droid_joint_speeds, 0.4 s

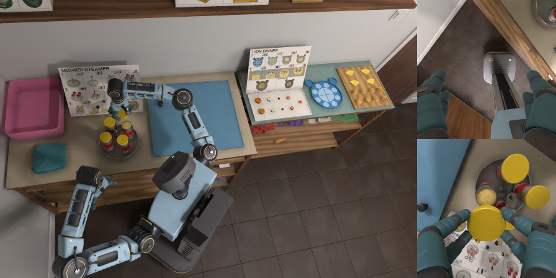R joints 114 32 -105 71 110 -96 -37, 557 -200 255, -1 0 -100, 29 96 -1, 43, tips 19 -30 131, 19 29 131, -19 30 131, -19 -30 131. L joints 144 53 -104 119 -48 101 -24, 328 179 348, 0 0 -100, 0 -100 0, 112, tips 19 66 131, 19 -66 131, -19 -66 131, -19 66 131. Torso joints 656. Base. Camera -90 299 1607, 14 -43 -89, -83 -55 14

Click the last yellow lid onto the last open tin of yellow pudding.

[-0.06, 0.11, -0.02, 0.25, -0.05, 0.12, 0.13, 0.76, 0.001, 0.022, -0.006, 0.000, -0.030, -0.010, 0.000, -0.030, -0.011, 0.000, 0.029, -0.012, 0.00, 0.00, 0.00, 0.00, 0.00, 0.00, 0.00, 0.00, 0.000, 0.000, 0.000, 0.000, 0.000, 0.000, 0.000, 0.000, 0.000, 0.000, 0.000, 0.000, 0.000, 0.000, 0.000, 0.000]
